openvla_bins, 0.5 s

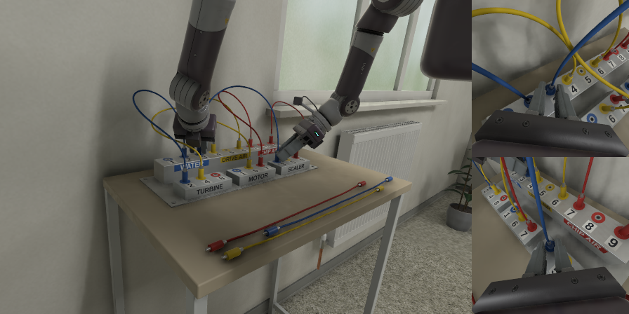R 132 -7 828, -75 64 15, -6 -29 95, 20. L -99 -27 761, -4 46 89, 100 8 0, 21. Base. Camera 284, 6 -95 -30

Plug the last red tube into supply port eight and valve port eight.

133 123 127 128 128 128 50 130 124 120 128 128 128 50 128 128 128
